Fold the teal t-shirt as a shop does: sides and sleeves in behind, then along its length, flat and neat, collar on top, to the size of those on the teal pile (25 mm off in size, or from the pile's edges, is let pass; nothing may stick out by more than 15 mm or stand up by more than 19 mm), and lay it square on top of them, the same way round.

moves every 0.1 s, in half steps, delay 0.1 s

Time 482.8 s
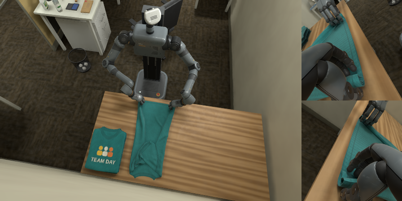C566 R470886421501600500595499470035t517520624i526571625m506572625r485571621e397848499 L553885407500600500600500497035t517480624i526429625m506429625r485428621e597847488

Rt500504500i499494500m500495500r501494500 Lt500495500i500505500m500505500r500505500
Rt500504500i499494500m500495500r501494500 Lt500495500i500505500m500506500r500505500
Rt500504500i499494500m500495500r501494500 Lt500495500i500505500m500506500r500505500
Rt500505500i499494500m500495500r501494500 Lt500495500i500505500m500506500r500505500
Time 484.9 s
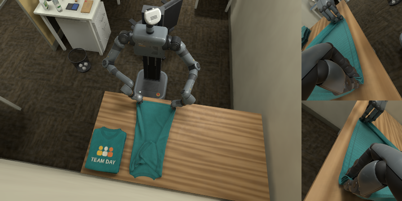C566 R470886421501600500595499470001t517534624i524551625m506551625r487548621e397848499 L553885407500600500600500497000t516462624i524448625m506449626r487452621e597847488

hold
L500502500
R500502500 L501502498
hold
hold
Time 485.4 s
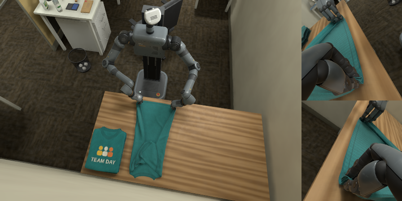C566 R470886421500600500595500470001t517534624i524551625m506551625r487548621e397847499 L553885406500600500600500497000t516462624i524448625m506449626r487452621e597847487

R498500499 L502500501
hold
L503500499
hold
hold
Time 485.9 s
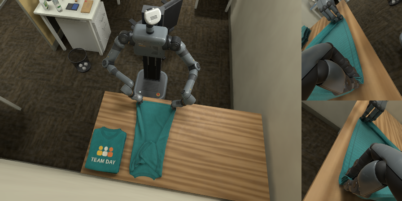C566 R470886421500600500595500470001t517534624i524551625m506551625r487548621e397847499 L553885406500600500600500497000t516462624i524448625m506449626r487452621e597847487

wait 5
L498496499
L496492501
L493486502
L490480503501500503500
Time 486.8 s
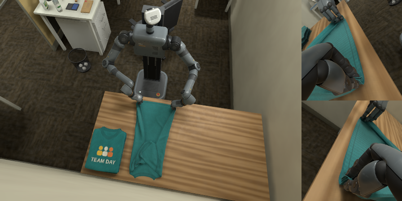C566 R470886421500600500595500470001t517534624i524551625m506551625r487548621e397847499 L553884406500600500600500497000t516462624i524449625m506449626r487452621e597846487

L484474503501500504500
L480474503501500504500
L475478506501500504500
L469482508500500506500
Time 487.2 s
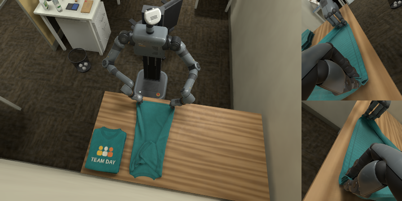C566 R470886421500600500595500470001t517534624i524551625m506551625r487548621e397847499 L549879407497600501600503497000t516462624i524449625m506449626r487452621e597846487

L465488509
L463490508499500504500
L461492509501500504500
L461494509501500504500
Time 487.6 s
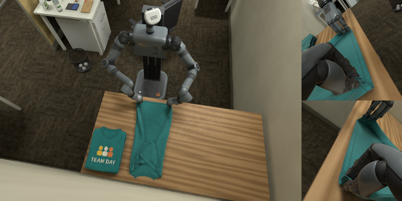C566 R470886421500600500595500470001t517534624i524551625m506551625r487548621e397847499 L542876409494600500600506497000t516462624i524449625m506449626r487452621e595847487

L461498509501500504500
L463500508500500506500
L463504508
L463508508501500504500
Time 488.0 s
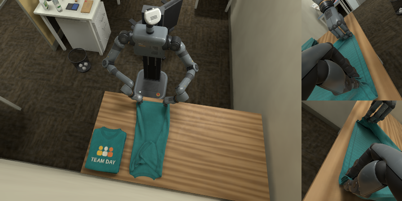C566 R470886421500600500595500470001t517534624i524551625m506551625r487548621e397847499 L533876411490600501599510497000t516462624i524449625m506449626r487452621e593849487

L464512506
L468514508499500504500
L472514507499500504500
R500500500 L477512505
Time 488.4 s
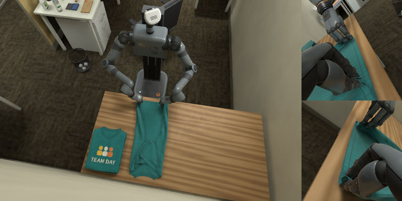C566 R470886421500600500595500470001t517534624i524551625m506551625r487548621e397847499 L526879412488599500599512497000t516462624i524449625m506449626r487452621e591852487

L484510503501500503500
L491506501
L496502501
hold
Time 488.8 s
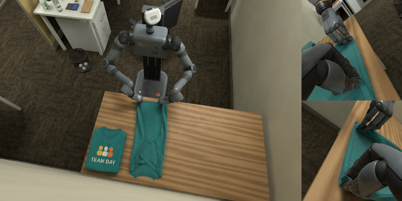C566 R470886421500600500595500470001t517534624i524551625m506551625r487548621e397847498 L523881413486599501599514497000t516462624i524449625m506449626r487452621e589853487

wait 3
L502502501
L501504503499500497500
L499506502499500496500
L499508502499500496500
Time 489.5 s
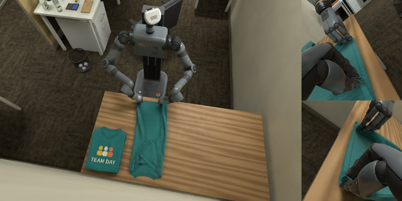C566 R470886421500600500595500470001t517534624i524551625m506551625r487548621e397847498 L523881413487599500599513497000t516462624i524449625m506449626r487452621e589853487

L501510503499500496500
L503512503500500494500
L504510501498500493500
L504510499498500493500
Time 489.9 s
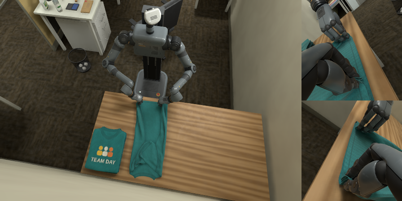C566 R470886421500600500595500470001t517534624i524551625m506551625r487548621e397847498 L523883413491600500600509497000t516462624i524449625m506449626r487452621e589853487

L504510499500500494500
L504510499500500494500
L504510499500500494500
L497496501499500502500
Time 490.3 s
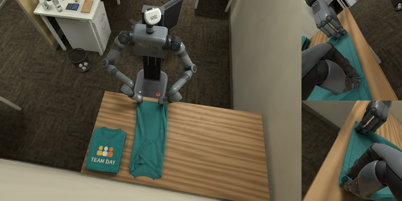C566 R470886421500600500595500470001t517534624i524551625m506551625r487548621e397847498 L524885413496600500600504497000t516462624i524449625m506449626r487452621e589853487

hold
hold
hold
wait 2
L500502500501500498500t505469485i499517492m500510494r500498500
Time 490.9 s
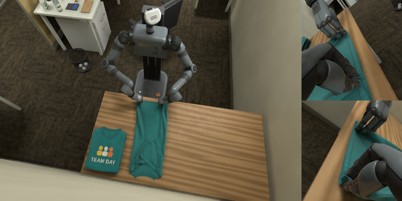C566 R470886421500600500595500470001t517534624i524551625m506551625r487548621e397847498 L524885413495600499600505497000t516462624i524449625m506449626r487452621e590853487

L503502499t502489495i500497500m500495499r499489501
L505502498t501514499i502483500m500480499r498478502
L504502499t500523500i502479500m500478499r498479500
L504502499t500526501i502481499m500482499
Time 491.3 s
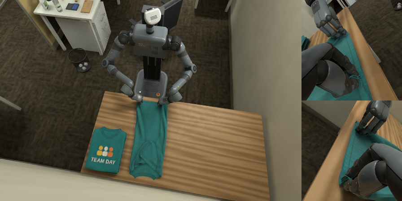C566 R470886421500600500595500470001t517534624i524551625m506551625r487548621e397847498 L524885413496600500600504497012t517466623i525439625m506436625r486436623e590852487

L504500499t500513500i501488499m500490499r499492498
L504500499t500504500m500496500r499494499
L504502499t500499500i500498500m500499500
L505502498t500499500
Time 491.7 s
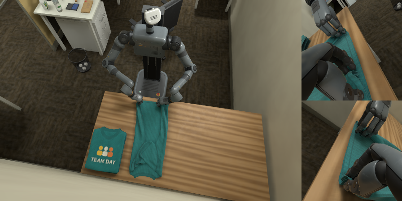C566 R470886421500600500595500470001t517534624i524551625m506551625r487548621e397847498 L525886413496600500600504497045t517484624i526423624m506423625r485425621e590852487

L505500498r500499500
L504500499
L504500499502500501500
L504502499
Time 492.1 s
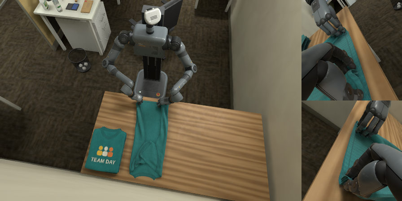C566 R470886421500600500595500470001t517534624i524551625m506551625r487548621e397847498 L526886413496600500600504497044t517483623i526423625m506423625r485423621e590852487

L504502499
L504502499
L504500499
L504500499
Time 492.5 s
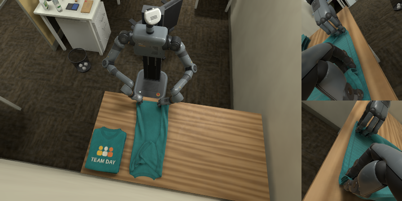C566 R470886421500600500595500470001t517534624i524551625m506551625r487548621e397847498 L527886412495600501600505497044t517483623i526423625m506423625r485423621e590852487

L504502499
hold
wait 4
L503500499t500507500i500495500m500495500r499494500
L504500499t500514500i501490500m500490500r499489500
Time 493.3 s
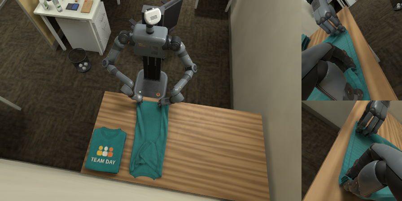C566 R470886421500600500595500470001t517534624i524551625m506551625r487548621e397847498 L528886412495600501600505497044t517483623i526423625m506423625r485423621e591852487

L504500499t500515500r499491500
L504502499t500512500
L506502500
L506500500
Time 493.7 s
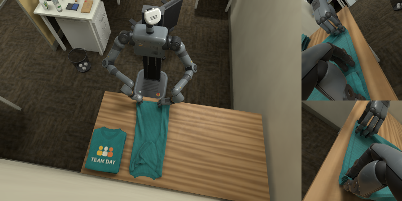C566 R470886421500600500595500470001t517534624i524551625m506551625r487548621e397847498 L529886412495600501600505497068t517497624i527413625m506413625r484413621e591852487

L504500499t500500499
L504500499t500497500
L504500499t500495500
L504502499t500495500
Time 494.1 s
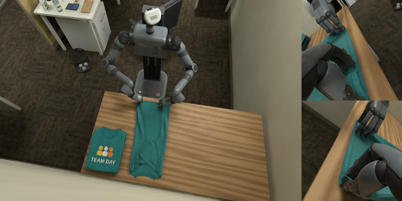C566 R470886421500600500595500470001t517534624i524551625m506551625r487548621e397847498 L530887412495600500600505497069t517499623i527413625m506413625r484413621e591852488

hold
Lt500498500
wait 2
R502496501 L500496500499500502500
R503492499 L500492500
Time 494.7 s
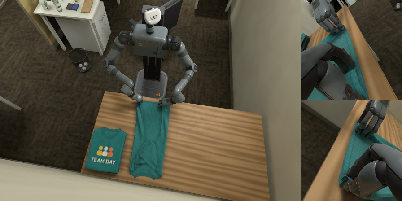C566 R470886421500600500595500470001t517534624i524551625m506551625r487548621e397847498 L531887412495600501600505497065t517494623i527413625m506413625r484413621e591851488

R505484498499500497500 L502488501
R509476499 L502484501
R515472499499500496500 L502478501
R520472497499500496500 L502474501
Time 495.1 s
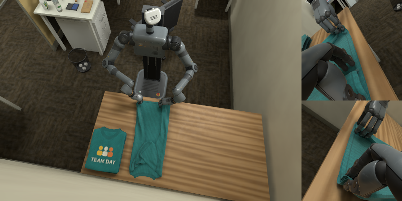C566 R471883421501600499595499470001t517534624i524551625m506551625r487548621e397847498 L531884412494600500600506497064t517494623i527413625m506413625r484413621e592851488

R525478496499502496500 L504472499
R531484496499502496500 L505472498
R535490497498500495500 L507474498500498500500
R537490496 L508474496500496500500
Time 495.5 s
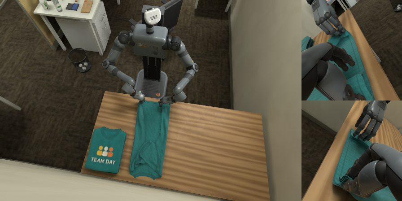C566 R476878420504600499595495469001t517534624i524551625m506552625r487548621e399847495 L532879412495600500600505497064t517494623i527413625m506413625r484413621e593850487

R542492496499500496500 L510474497500494500500
R542496496498500495500 L512474496500494500500
R539500497 L515476495501494498500
R537500496499500496500 L515474495501492498500
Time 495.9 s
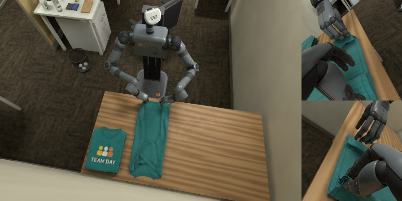C566 R485876419508600498595492469001t517534624i524551625m506552625r487548621e403848492 L534873411495600500600505501064t517494623i527413625m506413625r484413621e595848486

R538504494498500495500 L517476495499490497500
R536510496 L519478494499488496500
R535512497499500497500 L520478492501488496500
R534516495499500496500 L520478492501488496500
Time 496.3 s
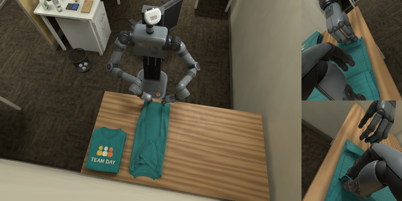C566 R493877418510599497595489469001t517534624i524551625m506552625r487548621e408849490 L537868410497600499600503508064t517494623i527413625m506413625r484413621e596846487

R529516495499500496500 L518482491501490498500
R522512497499500497500 L515488493501492498500
R515508499 L512492496501494498500
R509508499498500499500 L507494498499496497500
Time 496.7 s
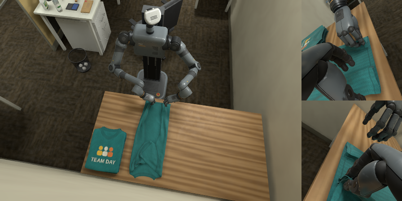C566 R500881417513599496594487470001t516534624i524551625m506552625r487548621e412851489 L541864408499600500599501516064t517494623i527413625m506413625r484413621e598845486

hold
L500498500500498500500
hold
hold
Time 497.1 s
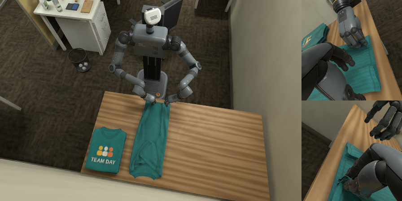C566 R501882417513599496594486470001t516534624i524551625m506552625r487548621e413851489 L542863408500600500598500518064t517494623i527413625m506413625r484413621e598844487

hold
R499500502
R497504501501500503500
R497508503502500505500
R495510502502500505500
R493510502502500507500
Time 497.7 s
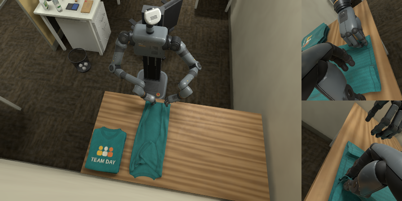C566 R501882417511599496595488470001t516534624i524551625m506552625r487548621e413851489 L542863408500600500598500518064t517494623i527413625m506413625r484413621e598844487

R493510502504500508500
R493510502504500508500
R491508501502500507500
R489508502502500507500
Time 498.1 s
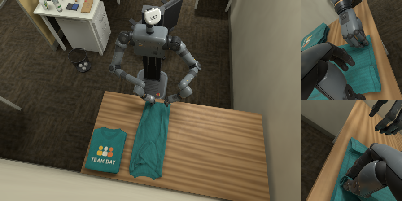C566 R499885417506600499595494469001t516534624i524551625m506552625r487548621e413850488 L542863408500600500598500518064t517494623i527413625m506413625r484413621e598844487

R489508502504500508500
R491506501
R496504501501500504500
hold
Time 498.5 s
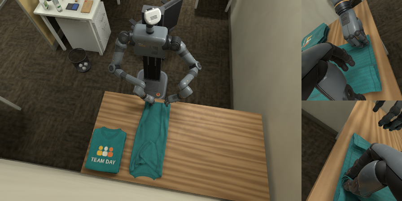C566 R497886418501600500595499469001t517534624i524551625m506552625r487548621e412849487 L542863408500600500598500518064t517494623i527413625m506413625r484413621e598844487

hold
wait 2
R497502501t505536483i498478490
R496502501t503523490i499491496m500499497r499508501
R495502502t501498498i501513501m500515500r498519501
